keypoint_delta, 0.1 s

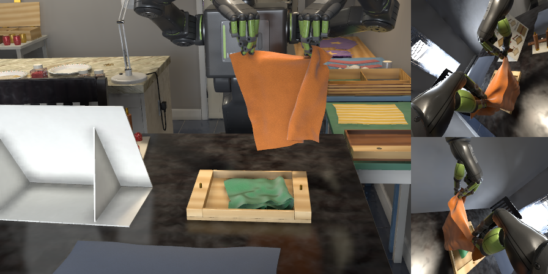R 93 240 1224, 8 99 -12, 56 -14 -81, 0, tips 18 34 123, 24 46 124, 5 40 122, -10 43 56, -22 42 51. L 237 244 1199, -9 99 -10, 75 13 65, 0, tips 14 -33 127, 24 -45 124, 7 -47 125, -10 -43 56, -22 -42 51. Base. Camera 1482, -2 35 94, 100 4 0

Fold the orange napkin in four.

R502513493490501517496503510t502528487i494485492m499491494r500500500l500500500 L494510494510501509510503510t505456479i494514493m497516490r500500500l500500500 B500500500
